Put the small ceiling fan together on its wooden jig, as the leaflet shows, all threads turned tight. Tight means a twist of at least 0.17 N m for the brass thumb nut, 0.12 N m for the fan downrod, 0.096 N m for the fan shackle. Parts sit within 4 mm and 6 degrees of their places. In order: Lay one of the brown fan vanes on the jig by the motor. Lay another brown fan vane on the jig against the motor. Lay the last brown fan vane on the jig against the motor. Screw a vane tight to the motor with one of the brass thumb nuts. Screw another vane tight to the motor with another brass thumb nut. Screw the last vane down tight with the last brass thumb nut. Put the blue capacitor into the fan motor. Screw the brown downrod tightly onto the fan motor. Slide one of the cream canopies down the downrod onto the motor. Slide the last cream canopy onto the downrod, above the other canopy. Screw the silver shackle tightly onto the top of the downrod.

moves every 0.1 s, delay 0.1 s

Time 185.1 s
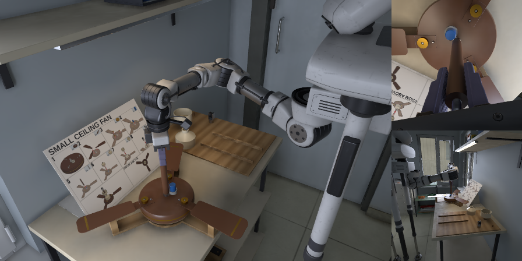C533 R470650431500600500508500400020e522604502

R500500499500562500500
R500500499500562501500
R500500499500561501500
R500500499500561500500e504487498
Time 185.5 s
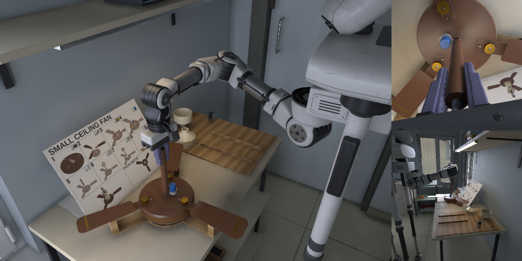C533 R470650431500600500428500431020e524597502

R500500499500561500500e501495499
R500499499500561501500e501496499
R500499499500561501500e499502500
R500499499500561500500
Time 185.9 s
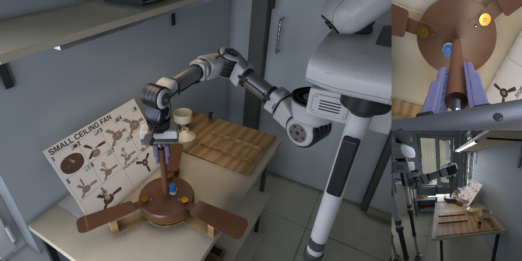C533 R470650431500600500403500523020e525594501

R500499499500561500500e500498499
R500499499500561501500e500499499
R500499499500561500500e500499499
R500499499500561500500e499501500
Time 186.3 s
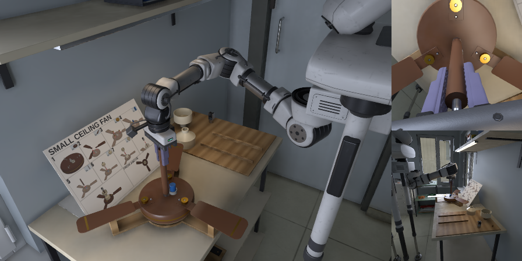C533 R470650431500600500446500584020e525594501

R500499499500561501500
R500499499500561500500e499502500
R500499499500561500500e499501499
R500499499500561500500e498504500
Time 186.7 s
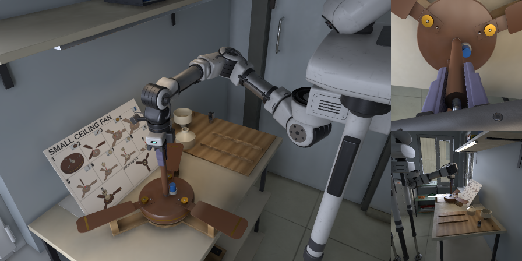C533 R470650431500600500531500595020e525593501

R500499499500561501500e500500500
R500499499500561500500e500500500
R500499499500561500500e500500500
R500499499500561501500
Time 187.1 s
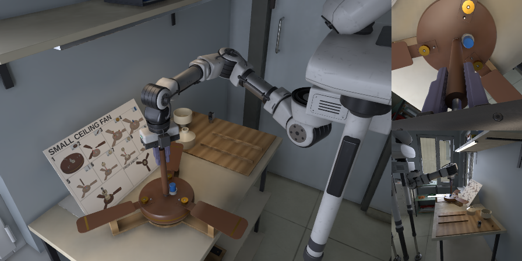C533 R470650431500600500593500536020e525594501

R500498499500557501510e504487497
R500498499500536500508
R500498499500514500500
hold
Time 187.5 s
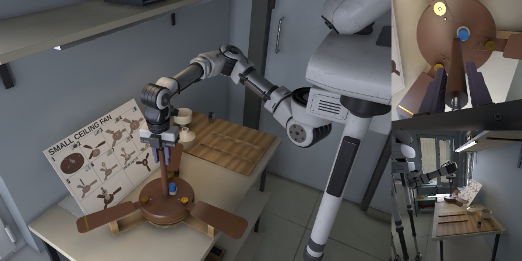C533 R470650430501600500596499473030e526591501

hold
hold
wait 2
R500500500500475500500
R500501500500451500500
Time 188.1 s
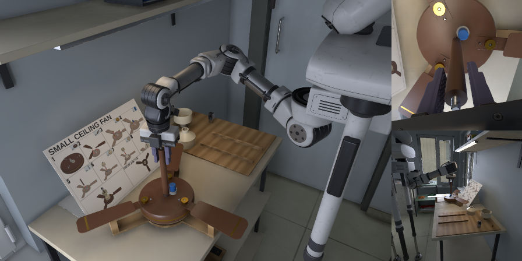C533 R470650430500600500597500475028e526590500

R499501500500440500500
R500500500500439500500
R500500500500439500500
R500500500500440500500e495517502
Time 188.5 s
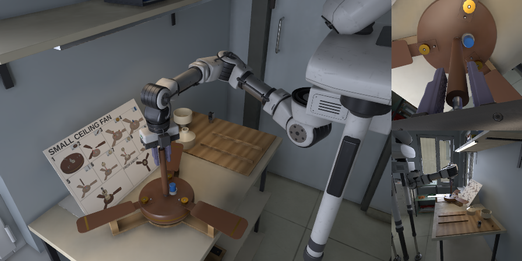C533 R470650430500600500582500557028e524597502

R500500500501440500500
R500500500500439500500
R500500500500439500500
R500500500500439500500e499503500
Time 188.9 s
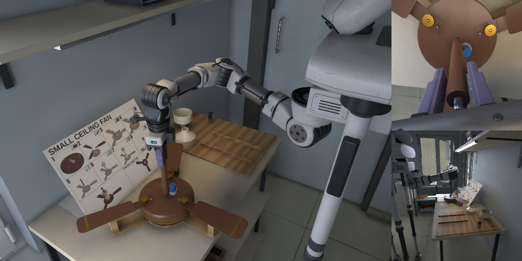C533 R470650430500600500508500600028e522603502

R500500500500439500500
R500500500500439500500
R500501500500439500500e501498500
R500500500500439500500e502493500
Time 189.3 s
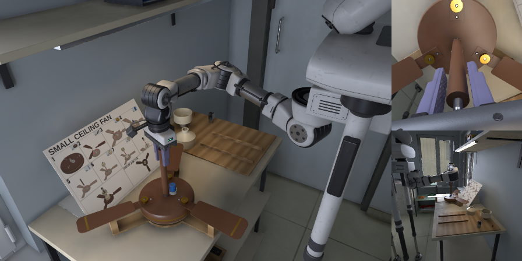C533 R470650430500600500428500569028e521606502

R501499500500439500500
R500500500500439500500e500500500
R500501500500439500500e501497500
R500500500500439500500
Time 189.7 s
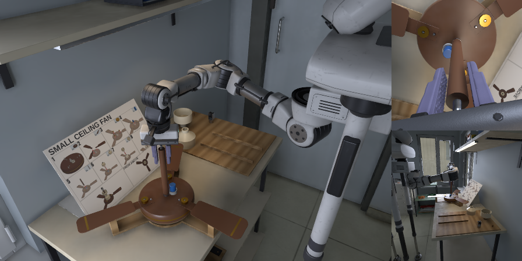C533 R470650431500600500401500488028e522605502

R500500500500439500500e499501499
R500500500500439500500e501497500
R500500500501440500500
R500500500501439500500e498503499
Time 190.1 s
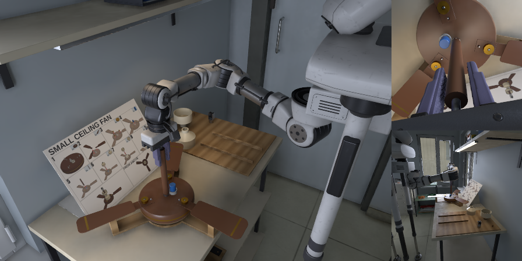C533 R470650431500600500446500416028e522605503

R500500500500439500500e501497500
R500500500500439500500
R500500500500439500500
R500500500500443499472
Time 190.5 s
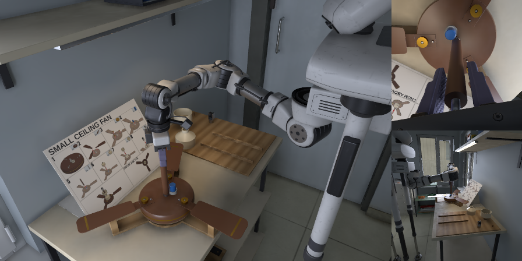C533 R470650430500600500531500405028e522605503

R500500500501464500500
R500500500501486500500
R500500500
hold
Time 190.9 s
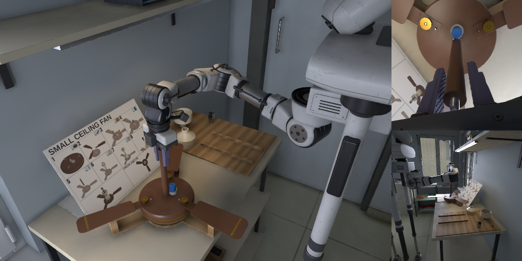C533 R470650431500600500568500427022e521609502

hold
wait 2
R500500500500525500500
R500500500500549501500
R501500500500560501500
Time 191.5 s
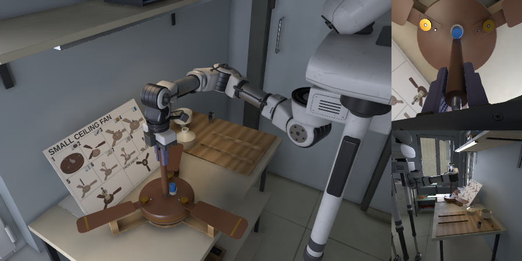C533 R470650431500600500559500419020e521608502

R500500499500561501500
R500500499500561501500
R500500499500561501500e506481499
R500500499500561501500
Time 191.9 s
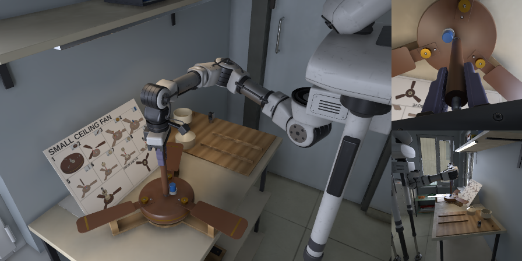C533 R470650431500600500475500403020e523602502

R500500499500561501500
R500499499500561501500
R500499499500561501500e503490498
R500499498500560501500e500496498
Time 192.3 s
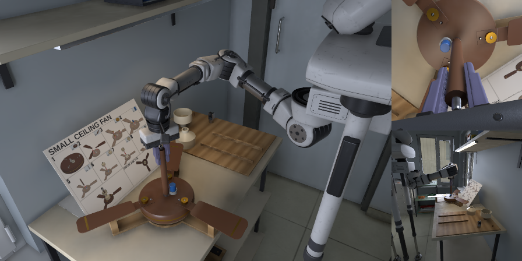C533 R470650431500600500409500458020e525595502

R500499498500560501500e500497499
R500499498500561501500e499500499
R499499498500561501500
R499499499500561500500e499500499
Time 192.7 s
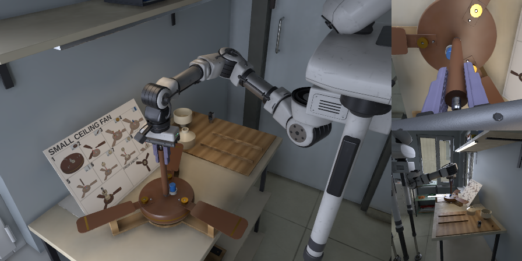C533 R470650431500600500410500543020e525594502

R499499499500561501500e499500499
R499499499500561500500e499500499
R499499499500561500500e499500499
R499499499500561500500e500497498
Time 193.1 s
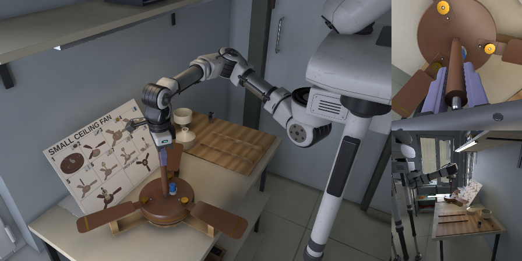C533 R470650431500600500476500597020e526594501

R499499499500560500500e498502499
R499499499500560500500
R499499499500561500500e498503500
R499499499500561501500e499502500
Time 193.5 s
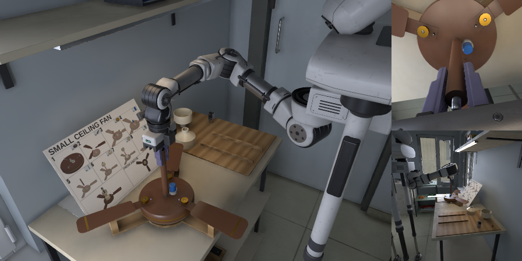C533 R470650431500600500559500580020e526593501

R499498500500561501500
R499498500500561501500e502494499
R499498500500557501510e500499500
R499498500500537501508
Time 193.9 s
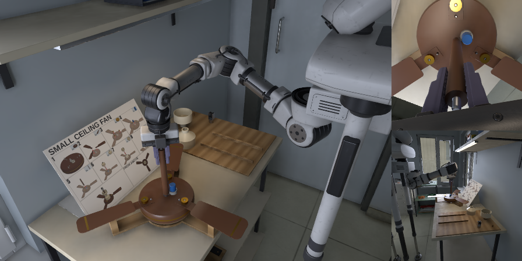C533 R470650431500600500600500505020e526592501

hold
hold
hold
R500501500500500500500
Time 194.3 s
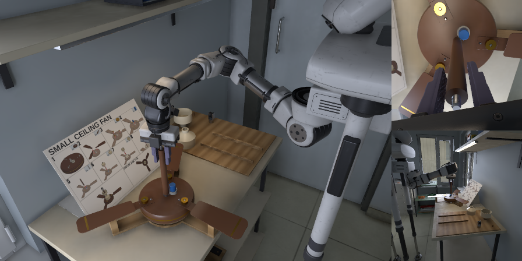C533 R470650430500600500596500472028e526592501

hold
hold
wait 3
R501500500500476500500
R501500500500452500500
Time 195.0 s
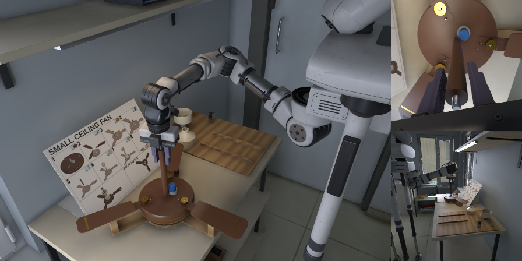C533 R470650430500600500597500475028e526592501

R500500500500441500500
R500500500500441500500e494520502
R500500500501441500500
R500501500501440500500
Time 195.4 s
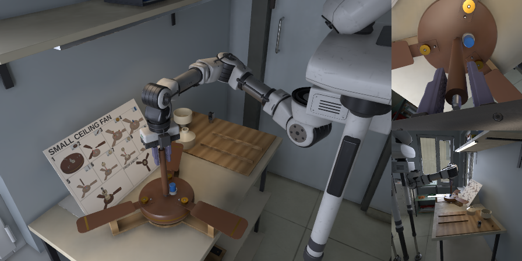C533 R470650430500600500577500564028e523601502

R500500500500440500500
R500500500500441499500
R500500500501441500500e497507499
R500500500501440500500e500499500
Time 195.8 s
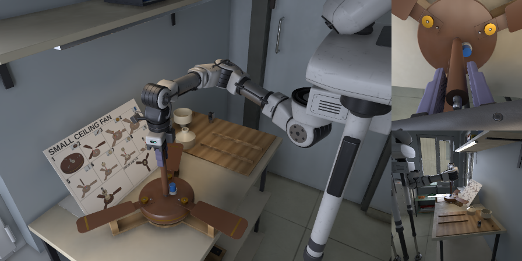C533 R470650431500600500512500599028e522605502

R500500500500440500500
R500500500500441500500e499503500
R500501500500441500500e501497500
R500500500500445500472
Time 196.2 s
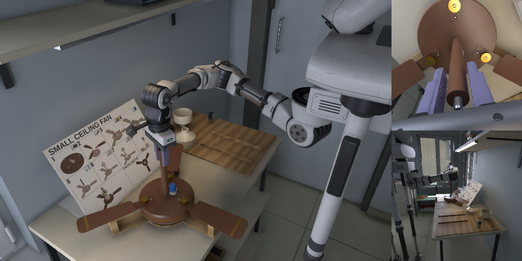C533 R470650430500600500432500573028e522606502

R500500500500464500500
R500500500
hold
hold
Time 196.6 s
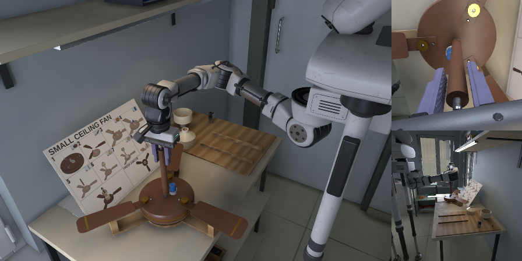C533 R470650431500600500408500539023e522606502

hold
R500500500500500500500
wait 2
R500500500500524500500
R500500500500549500500
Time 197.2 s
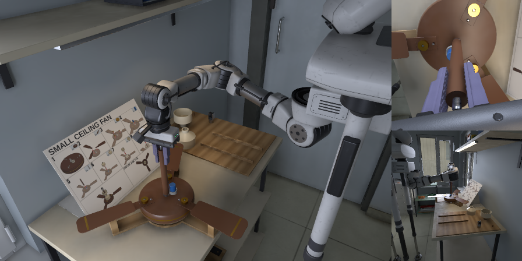C533 R470650431500600500409500542020e522606502

R500499500500560500500
R500499500500560500500
R500499499500560500500
R501499499500560500500
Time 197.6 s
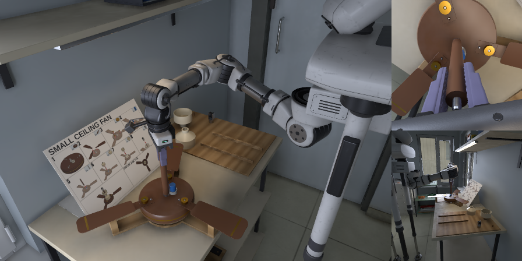C533 R470650431500600500472500596020e523600502

R500499499500561500500
R500499499500561500500e503492499
R501499499500560500500e501498500
R500499499500560500500e500499500
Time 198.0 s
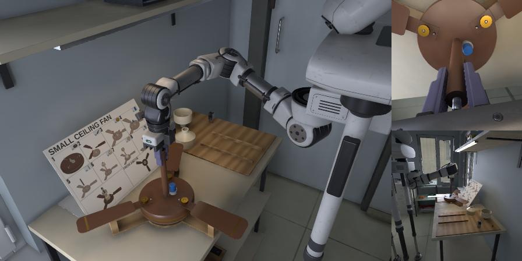C533 R470650431500600500555500583020e525594501

R500499499500561501500e499502500
R500499499500562501500
R500499499499562500500
R499499500499558501510e506484498
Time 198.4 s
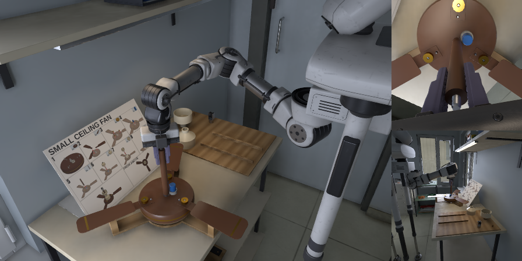C533 R470650430500600501599500512021e525593501

R499499501499538501507
hold
R500499500
hold
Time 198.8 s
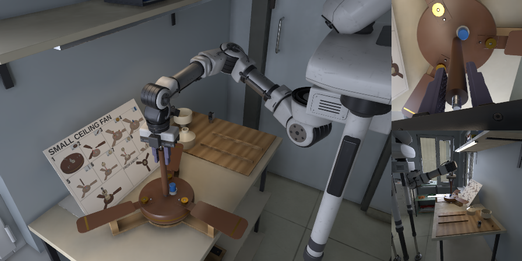C533 R470650431500600500595500468028e527589500

hold
hold
hold
R500500500501479500500
R500500500501457499500
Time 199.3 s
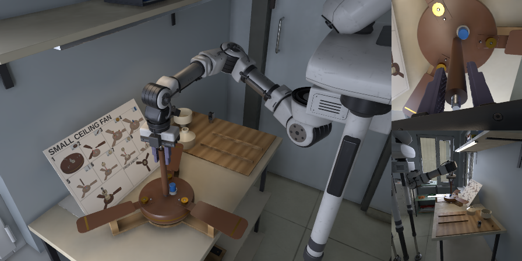C533 R470650430499600500596500470028e527589500

R500500500500447499500
R500501500500446500500
R500500500500446500500e494520503
R500500500500449500472
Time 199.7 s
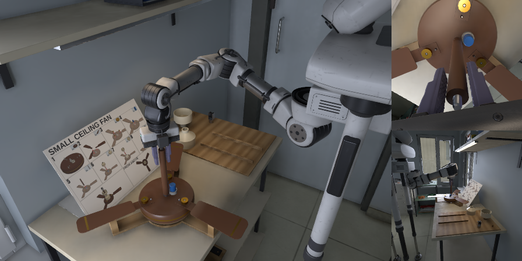C533 R470650430500600500590500545028e525594501

R500501501500468500500
R501500500501488500500
hold
R500500500500500500500
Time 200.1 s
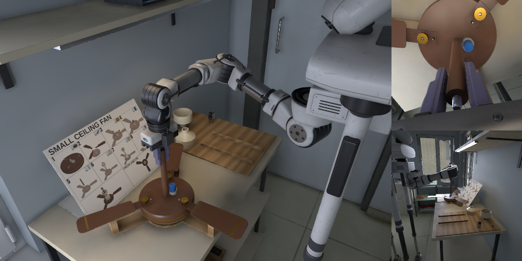C533 R470650431500600500566500575021e524599502

hold
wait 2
R499500500500522500500
R499500499500543500500
R500500499500554500500
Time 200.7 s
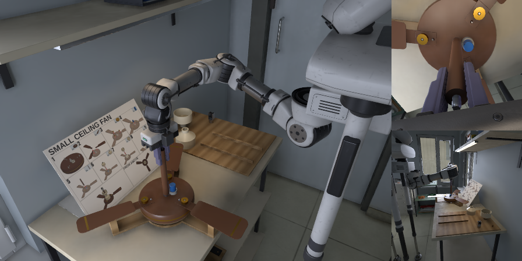C533 R470650431500600500574500568021e524598502

R500500499500555500500
R499500500500555501500e505484497
R499500500500552501510
R499500500499534501507
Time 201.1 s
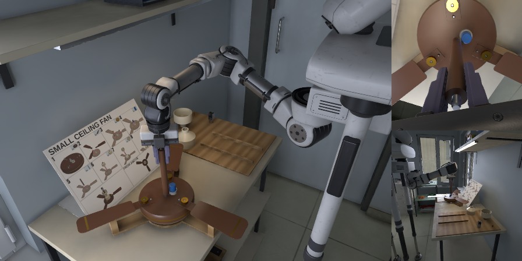C533 R470650430500600501600500497021e526591500

R500500500499514501500
hold
hold
hold
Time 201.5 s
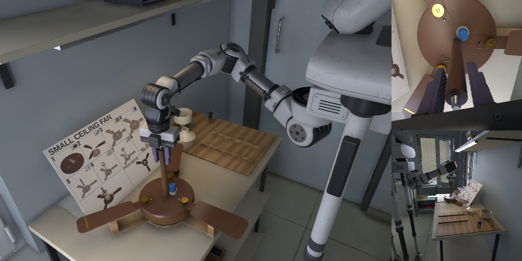C533 R470650431500600500595500468028e527589500

hold
hold
R500488499
R500474499
R500459499e501494497
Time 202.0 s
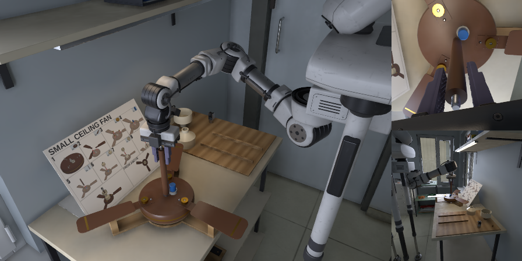C533 R470648431500600500595500468028e527588500

R501450502501500499503e499497496
R502448514505500498500e503487494
R503456528511499496507e508478492
R505484544517499495500e509482496
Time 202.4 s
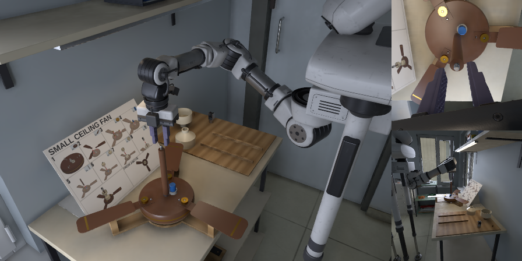C533 R470629433501600503595500468028e528584498

R505513556522500493509e509492502
R505530562524500493500e507498505
R505533561523500493503
R506533560521500494500
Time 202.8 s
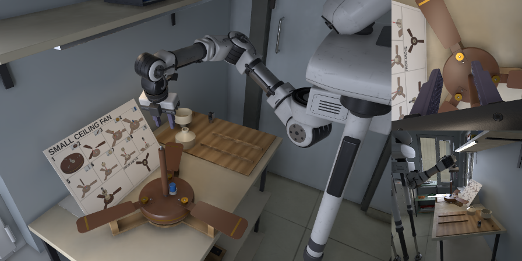C533 R473632457511593534595500468042e532579499

R505533559519500495503
R505533558517499495500
R505532557514499496500
R505533556512500497500
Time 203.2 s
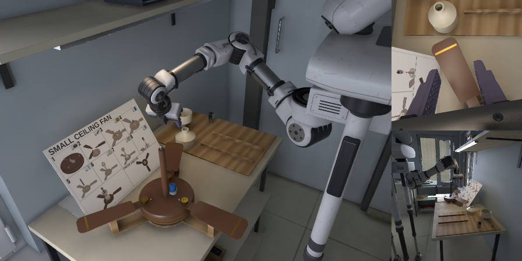C533 R476644479518582555595500469045e535581502

R504533556510500498503
R504534556508500498500
R504533555506500498500
R504534549505500498500
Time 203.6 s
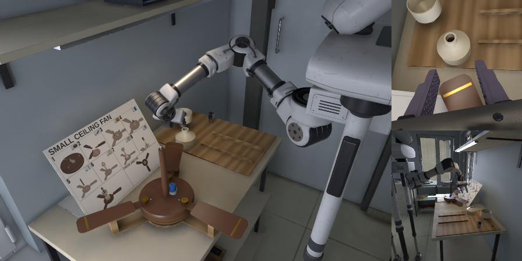C533 R479658502521572566595500469048e539586508

R503533542505499499500
R501530526
R500524512
R500514503
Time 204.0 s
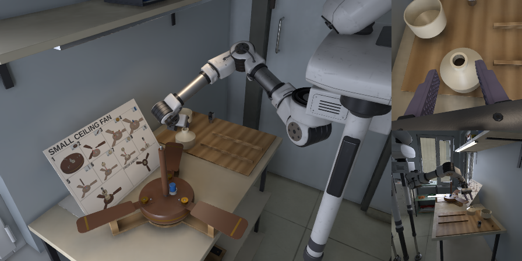C533 R481672519523567571595500470048e541593512

hold
hold
R500500500
R500501501
R502506505
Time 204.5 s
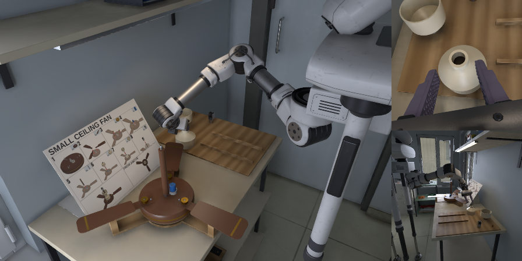C533 R481675520522567571595500470048e540595513

R505511511
R507516517
R507517519
R505515516
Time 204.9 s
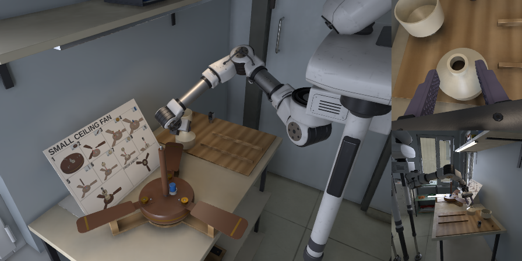C533 R482679524522567571595500470048e542597514

R504511512
R502506506501500500500
hold
R499500500500500500500
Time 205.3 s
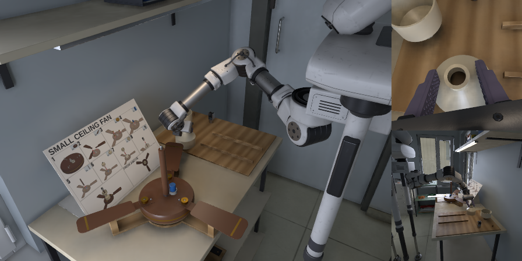C533 R484684529523567571595500470048e544599516

hold
R500500500500500500460
R500500500500500500460
R500500500500500500460
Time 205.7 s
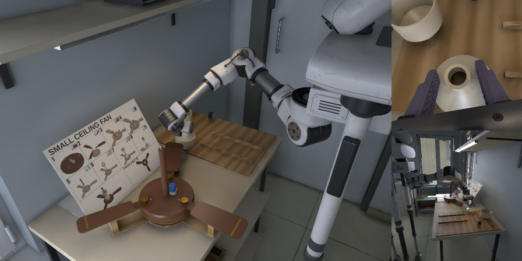C533 R484684529523567571595500470048e543599516

R500500500500500500460
R500500500500500500469
hold
hold
hold
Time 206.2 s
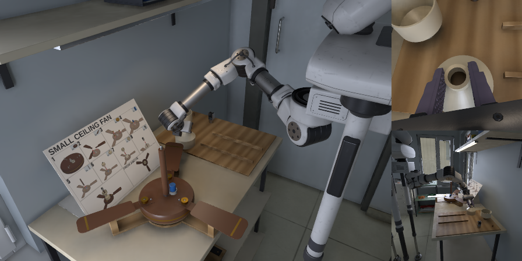C533 R484684529523567571595500470030e543599516

R500489500
R500475499
R500459495500498500500
R499449489500496500500
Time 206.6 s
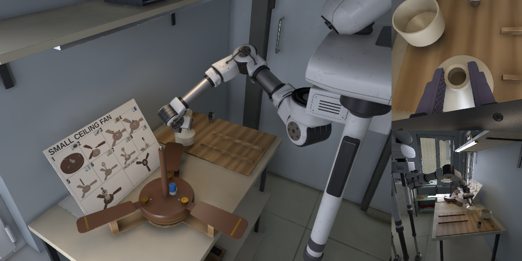C533 R484678529522567571595500470030e545596516

R498444480500494500500e515478498
R496445472500491500500e514482498
R495450463500487500500e509480494
R494456455500484499500e504487495
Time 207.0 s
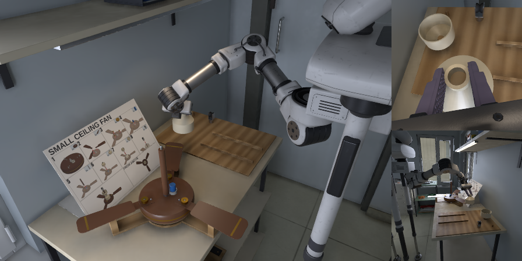C533 R482655520514567573598501481030e551586514

R493462449500482499500e499492495
R492467446500481500500e496489491
R492468444500480500500
R493468443500480500500e490492490
